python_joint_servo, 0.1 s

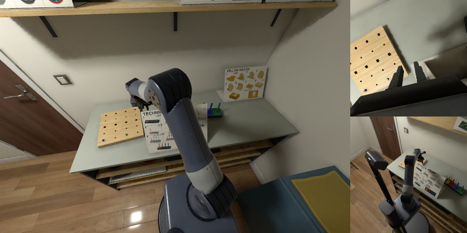R joints -29 45 67 -10 56 37, 592 253 1038, 26 -3 -97, -6 -100 1, 30. Torso joints 576. Base. Head -9 49. Camera 18 142 1598, 64 -11 -76, -16 -99 0
arm.servo_j([-0.500, 0.792, 1.162, -0.181, 0.975, 0.645])
arm.gripper.move(0.030)
torso.move(0.576)
base.move(0.000, 0.000, 0.000)
head.move(-0.164, 0.861)

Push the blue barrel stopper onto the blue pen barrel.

arm.servo_j([-0.581, 0.835, 1.083, -0.172, 1.007, 0.649])
